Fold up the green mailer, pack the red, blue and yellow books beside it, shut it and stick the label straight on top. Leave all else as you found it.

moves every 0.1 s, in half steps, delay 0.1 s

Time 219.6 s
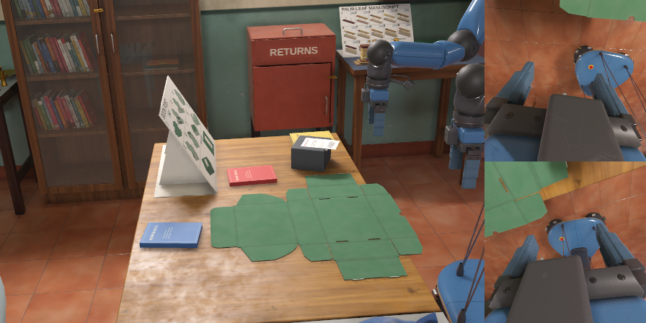C524 R591658654500600500506500600094e663604688 L618650550500600500506500600094e683616590

hold
E490499
E465495
E432491
E403487
E389486
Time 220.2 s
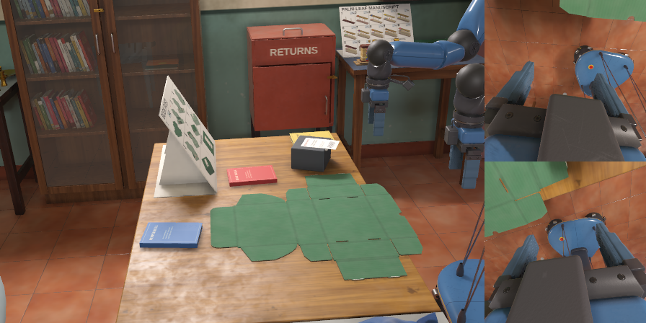C524 R591658654500600500506500600094e663604688 L618650550500600500506500600094e683616590

E394486
E417489
hold
hold
hold
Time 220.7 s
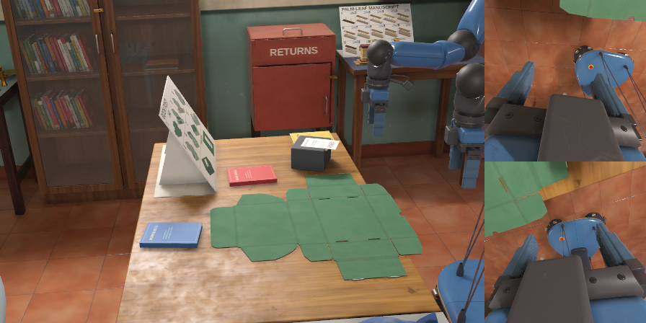C524 R591658654500600500506500600094e663604688 L618650550500600500506500600094e683616590

hold
hold
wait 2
R502500538498500500460 L487504545498500506460
R503502576498500500460 L471508590499500510460
R503502592498500500460 L468510610500500506460
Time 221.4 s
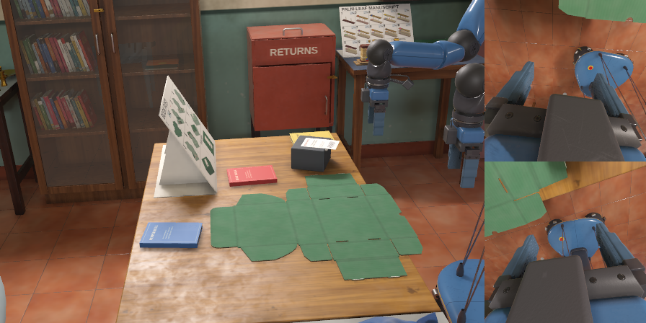C524 R591658660500600499506500600094e665606693 L616651557497600499506501600094e685617594

R504502592496500500500 L467510610504500500500
R503502590498500500464 L466512608506500498470
R501502586498500500500 L466512604506500496500
R503502584 L466512602506500496500
R503502586498500500500 L466510604506500496500
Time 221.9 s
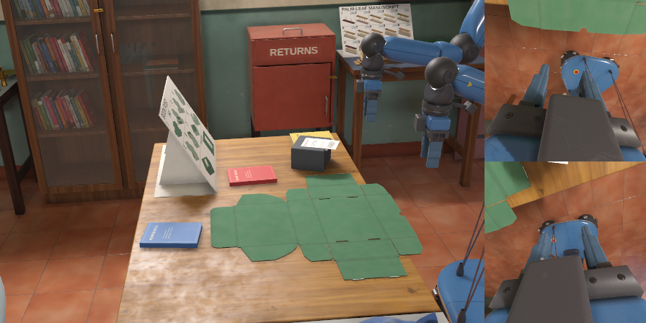C524 R592658684500600496506504600049e670610703 L607653586498600502506498600050e683617599

R503502588 L466510606506500496500
R503502590498500500500 L466510608
R503502590498500500500 L466510608504500500500
R503502588498500500500 L466510606504500502500
R503502586498500500500 L464510604504500502500
